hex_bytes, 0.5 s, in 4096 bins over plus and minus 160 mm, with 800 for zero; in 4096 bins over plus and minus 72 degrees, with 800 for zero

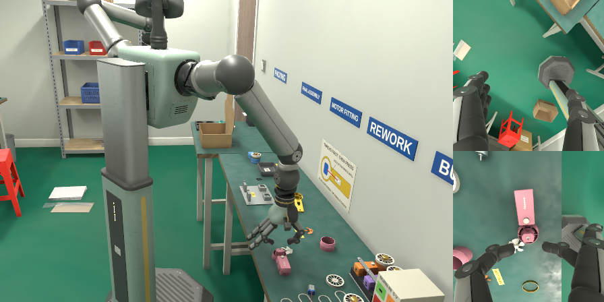R 197 672 967, 1 100 -1, -100 1 -7, 41, tips 0 -30 129, 23 96 134, 0 28 131, -23 99 132. L -388 351 1910, 0 100 0, 71 0 -71, 126, tips 0 76 145, 23 -74 147, 0 -74 147, -23 -74 147. Base. Camera 727, 1 35 94, 100 -4 0

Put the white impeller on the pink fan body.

7B77BA7787FF80084BA328007F17FE8007FE80780082580180080180E800800800800800800000800800800800800800800800800800800800800800800
